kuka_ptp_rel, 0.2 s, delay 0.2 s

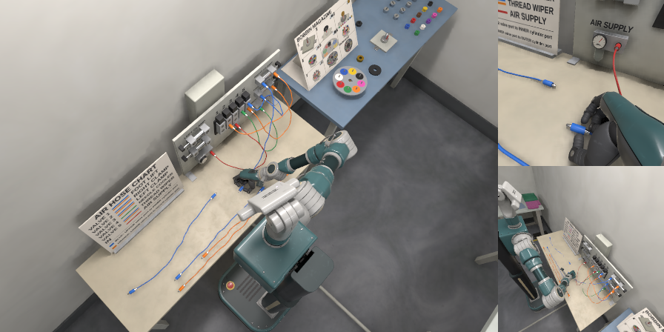R joints 18 69 -76 103 141 7 -46, 352 -200 -4, -5 49 -87, 99 11 0, 9, tips 18 30 106, 18 64 107, 7 43 74, -10 40 66, -22 39 60. Torso joints 783. Base. Camera -30 269 1702, 23 -31 -92, -73 -68 4

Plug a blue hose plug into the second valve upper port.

PTP_REL {A1 0.49, A2 0.13, A3 -0.55, A4 0.28, A5 0.32, A6 0.24, A7 -0.14}
GRIP(3.5)
SET_thumb({thumb_x -0.3, thumb_y 3.1, thumb_z 0.1})
SET_index({index_x 0.2, index_y -3.2, index_z 0.1})
